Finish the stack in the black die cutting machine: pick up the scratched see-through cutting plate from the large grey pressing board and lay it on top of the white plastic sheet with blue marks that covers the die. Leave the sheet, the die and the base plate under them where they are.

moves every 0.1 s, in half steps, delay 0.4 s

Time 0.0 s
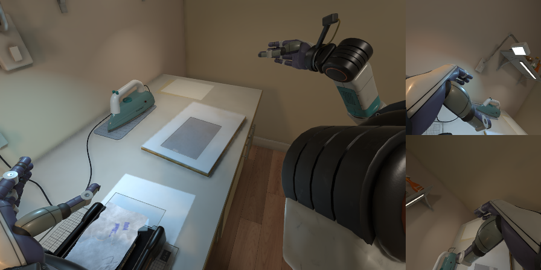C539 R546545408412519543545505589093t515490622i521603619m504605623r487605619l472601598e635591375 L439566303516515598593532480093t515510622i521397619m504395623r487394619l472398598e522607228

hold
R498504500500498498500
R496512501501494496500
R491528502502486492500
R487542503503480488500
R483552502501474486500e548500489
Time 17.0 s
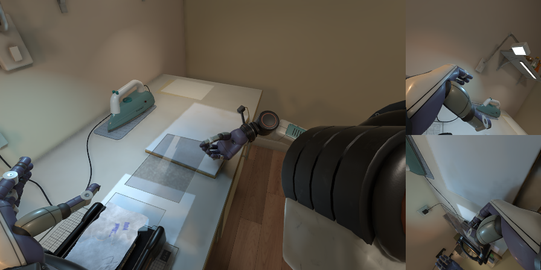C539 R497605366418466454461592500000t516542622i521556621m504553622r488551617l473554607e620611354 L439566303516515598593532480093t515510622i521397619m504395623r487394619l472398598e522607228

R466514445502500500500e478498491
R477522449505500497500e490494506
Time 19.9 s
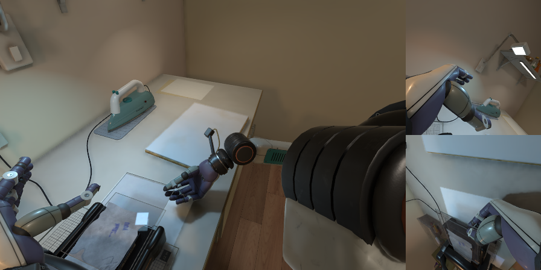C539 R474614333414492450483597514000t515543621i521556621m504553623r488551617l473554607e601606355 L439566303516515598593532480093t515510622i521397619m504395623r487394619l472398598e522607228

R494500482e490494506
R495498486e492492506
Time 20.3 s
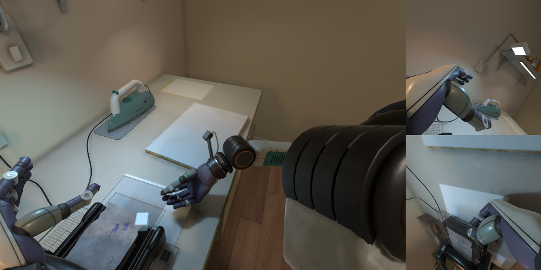C539 R473614329414492450483597515000t515543621i521556621m504553623r488551617l473554607e599604357 L439566303516515598593532480093t515510622i521397619m504395623r487394619l472398598e522607228

hold
hold
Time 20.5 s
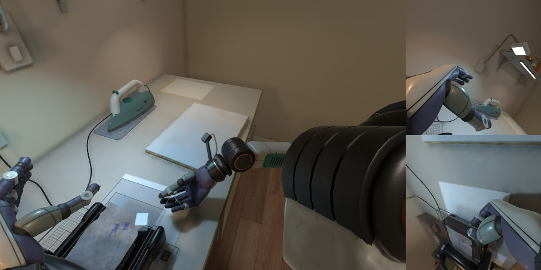C539 R472614327414492450483597515000t515543621i521556621m504553623r488551617l473554607e598603357 L439566303516515598593532480093t515510622i521397619m504395623r487394619l472398598e522607228

R500498498499500498500t498515493i500495498m501495498e498494508
R500498498497500497500t501500500i501500500m500499500e496488516
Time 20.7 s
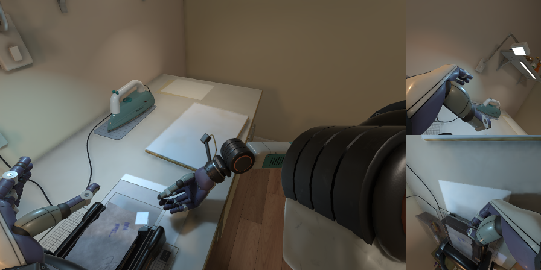C539 R472614327414492450483597515000t515543621i521556621m504553623r488551617l473554607e597603358 L439566303516515598593532480093t515510622i521397619m504395623r487394619l472398598e522607228

R500498500495500497500t500499500i499500500m500501500r500501500l500501500e496484518
R502498500493500494500i499500500e494484515
R502498500492498492500t499500499i500501500m500501499r500502500l500502500
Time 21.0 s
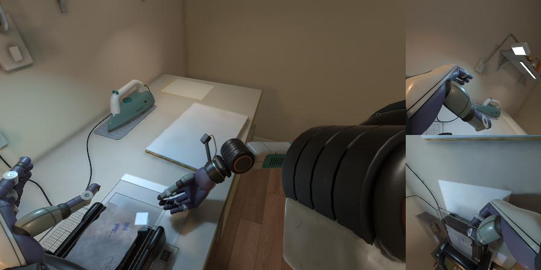C539 R472614327414492450483597515000t515543621i521556621m504553623r488551617l473554607e597603358 L439566303516515598593532480093t515510622i521397619m504395623r487394619l472398598e522607228

R500498500492498492500t499500499m500501499r500502500l500502500
R500496500492500492500t499495500i500505501m500505500r500505500l500505500e491488510
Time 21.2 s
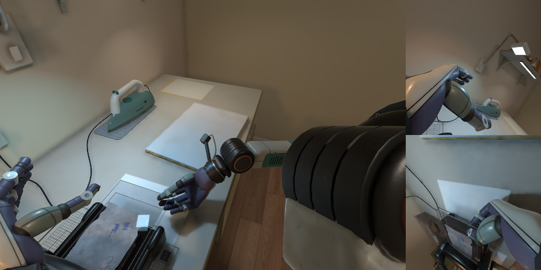C539 R472614326413493450484598513000t516542622i522557622m504554623r488551617l473554607e597601359 L439566303516515598593532480093t515510622i521397619m504395623r487394619l472398598e522607228

R500496500492500492500t499491500i500507501m500508500r500509501l500508501e492482517
R500498500491498494500m500509500r500509502l500506500e494482517
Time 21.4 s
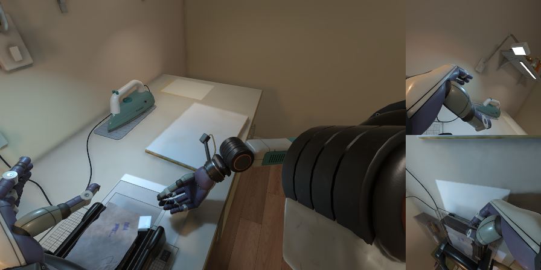C539 R472613326413493451486598511001t516540622i521558622m504555623r488552617l473554607e596600361 L439566303516515598593532480093t515510622i521397619m504395623r487394619l472398598e522607228

R502498500493498494500i500502500m500505499r500507501l500506500
R504498501495500495500i500499500m500501500r500503501e500488510
